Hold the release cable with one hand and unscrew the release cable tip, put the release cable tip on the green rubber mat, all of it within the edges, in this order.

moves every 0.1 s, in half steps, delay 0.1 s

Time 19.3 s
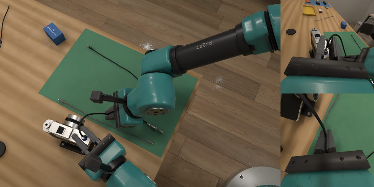C568 R479669299440580501487490599003 L464644281431506572572500570015

L501502501499542501500
L501500501499542499500
L504500501499544499500
L504502501500552500500
L504502501500560500500
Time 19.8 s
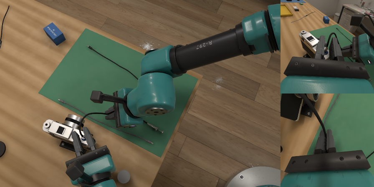C568 R479669299440580501487490599003 L465644282466506594594500534015

L504502501499556499500
L504502501499546499500
L504502501500536500485
L503502500500522500500
hold
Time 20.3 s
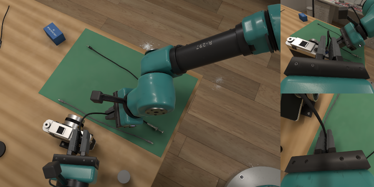C568 R479669299440580501487490599003 L466645282510507599600500490008

hold
hold
L497498500500488500500
L497498500501474501500
L494498500501464501500
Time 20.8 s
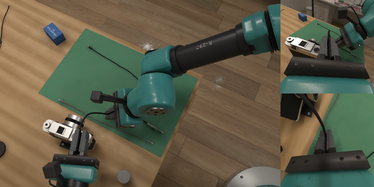C568 R479669299440580501487490599003 L466645282505507600600500495006

L494498500500458500500
L494498500500452500500
L494498500500448500500
L493496499499450499500
L496496499499452499500
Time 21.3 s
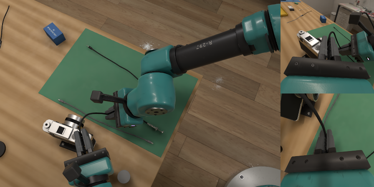C568 R479669299440580501487490599003 L466645282468506594595500532006

L496496499500454500500
L496496499500458500500
L497494500500462500500
L497494500500462500500
L497494500500466500500
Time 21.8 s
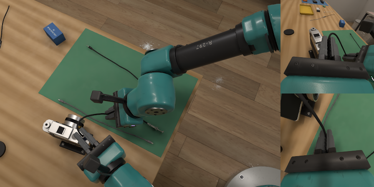C568 R479669299440580501487490599003 L465645281431507572572500569006

L497494500
L497494500503496500500
hold
hold
hold
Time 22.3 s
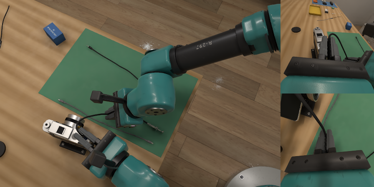C568 R479669299440580501487490599003 L464645281421508561561500579006

L497494500501500501510
hold
hold
hold
L501500501500508500500
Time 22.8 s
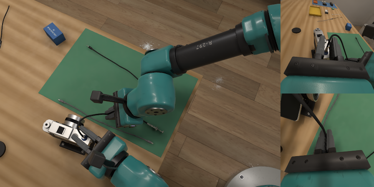C568 R479669299440580501487490599003 L464644281421507561561500579016

L503500503500524500500
L503502503500536500500
L501504501500540500500
L503502503500540500500
L501502501500542500500
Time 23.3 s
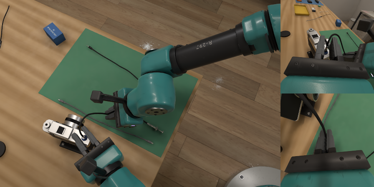C568 R479669299440580501487490599003 L465644281440506580580500560016

L501502501500544500500
L504502501499548501500
L506498503499558501500
L506502503499560499500
L504504501499550499500
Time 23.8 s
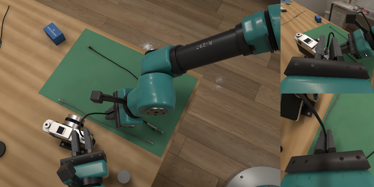C568 R479669299440580501487490599003 L466644282478506597598501522016

L503502500499542499484
L503500500500528500500
L503502500500512500500
hold
hold
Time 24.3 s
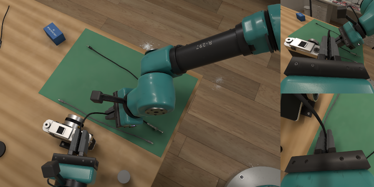C568 R479669299440580501487490599003 L467645282512507599599500488005

L497498500501492501500
L497498500501480501500
L496498502500466500500
L494498500500458500500
L494498500500454500500
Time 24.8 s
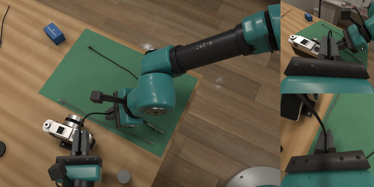C568 R479669299440580501487490599003 L466645282493507600600500507005

L493498499500450500500
L494498500500448500500
L496498499500452500500
L496498499500456500500
L496498499500458500500
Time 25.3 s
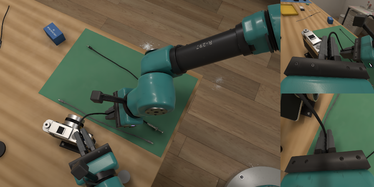C568 R479669299440580501487490599003 L465645281449506586586500551005

L496498499500460500500
L497498500500460500500
L496498499500464500510
L497498500501478499500
hold
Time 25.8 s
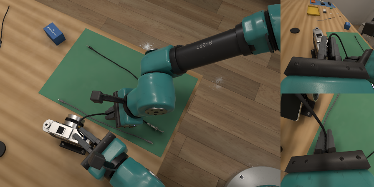C568 R479669299440580501487490599003 L464645281422507562562500579012

L500500500
L500500500500504500500
L501500501500518500500
L503500503500532500500
L501500501500538500500
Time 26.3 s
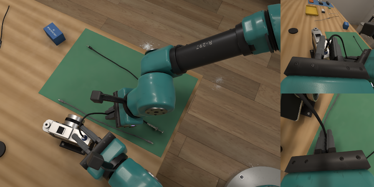C568 R479669299440580501487490599003 L464644281427507568568500574015

L503500503500542500500
L503500500499542501500
L503502500499542501500
L503502503500544500500
L504500504499554499500
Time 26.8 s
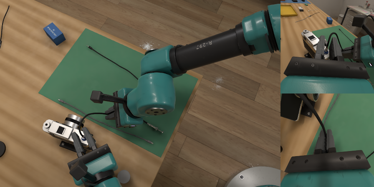C568 R479669299440580501487490599003 L465645281459506591591501541015

L506500503499560499500
L504504501499554499500
L503504500500546500500
L503500500500536500485
L503500500500518500500
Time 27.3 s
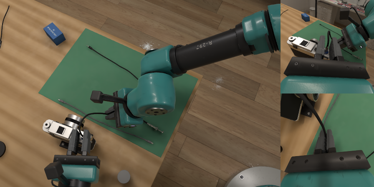C568 R479669299440580501487490599003 L466645282507507600600500493015

hold
hold
L499500501500496500500
L497500500500484500500
L496498502501472501500
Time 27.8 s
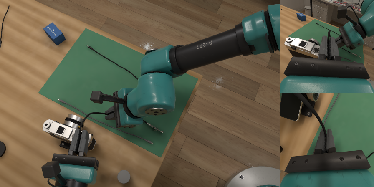C568 R479669299440580501487490599003 L467645282509507599600500491005

L494498500501462501500
L494498500500456500500
L494498500500452500500
L494498500500448500500
L494498500500450500500
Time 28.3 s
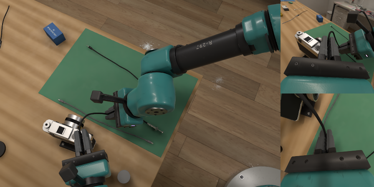C568 R479669299440580501487490599003 L466645282470506595595500530006

L496498499500454500500
L496498499500456500500
L496498499500458500500
L497498500500460500500
L497498500500460500510
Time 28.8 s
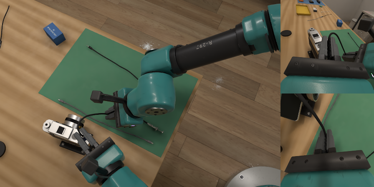C568 R479669299440580501487490599003 L465645281432506573573500568006

L496498499500472500500
L500500500499488499500
hold
hold
L500500500503510500500
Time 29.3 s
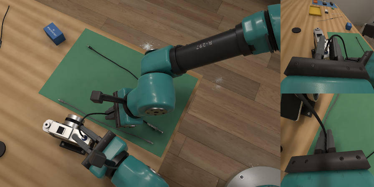C568 R479669299440580501487490599003 L464644281421507561561501579016

L501500501503526500500
L501502501500538500500
L503500503499542501500
L503500503500542500500
L501500501499542499500
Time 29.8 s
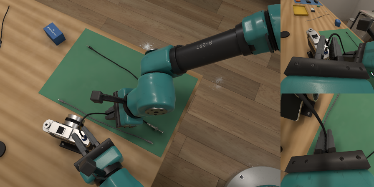C568 R479669299440580501487490599003 L465644281442506581581500558016

L501502501499542499500
L503502503500550500500
L506500503500558500500
L507502501497558500500
L504502501497550500500
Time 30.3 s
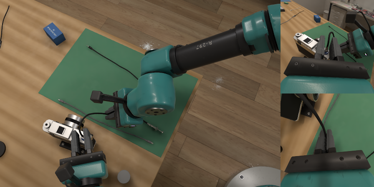C568 R479669299440580501487490599003 L466644282486506599599500514016

L504502501500540500484
L503502500500524500500
L501502499500510500500
L500498500
hold
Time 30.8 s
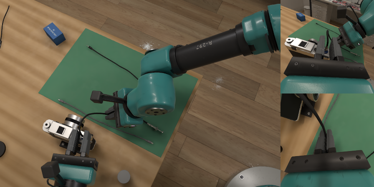C568 R479669299440580501487490599003 L467645281512508599599500488016

hold
hold
hold
hold
hold
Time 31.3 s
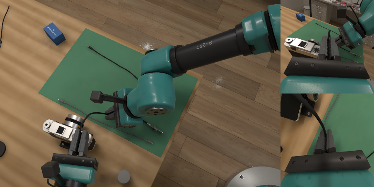C568 R479669299440580501487490599003 L467645281512507599599500488005

L499500501500486500500
L496498502500472500500
L496498502500464500500
L494498500501458501500
L494498500500450500500
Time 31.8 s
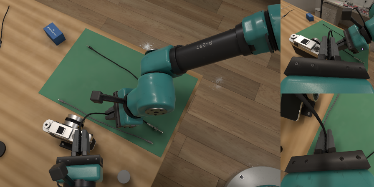C568 R479669299440580501487490599003 L466645282490507599600500510005

L494498500500448500500
L494498500500450500500
L496498499500454500500
L496498499500456500500
L496498499500460500500
